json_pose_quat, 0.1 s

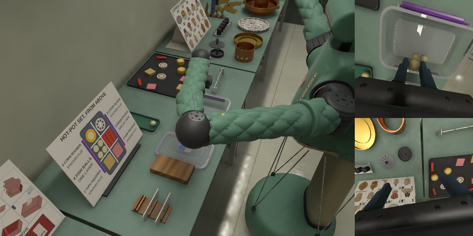R 652 -542 1158, 0 0 -100, 0 100 0, 110. L 617 29 945, 1 0 -100, -99 12 -1, 26. Base. Camera 408 1195 1863, 19 -72 -67, -97 -26 0
{"right": {"position": [0.652, -0.542, 1.158], "rotation": [0.001, 0.000, -1.000, -0.001], "gripper": 0.110}, "left": {"position": [0.617, 0.029, 0.945], "rotation": [0.004, -0.662, 0.750, -0.001], "gripper": 0.026}, "base": [0.000, 0.000, 0.000]}

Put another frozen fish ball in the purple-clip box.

{"right": {"position": [0.653, -0.542, 1.158], "rotation": [0.000, 0.000, -1.000, 0.000]}, "left": {"position": [0.607, 0.025, 0.936], "rotation": [0.001, -0.662, 0.750, 0.001], "gripper": 0.023}}
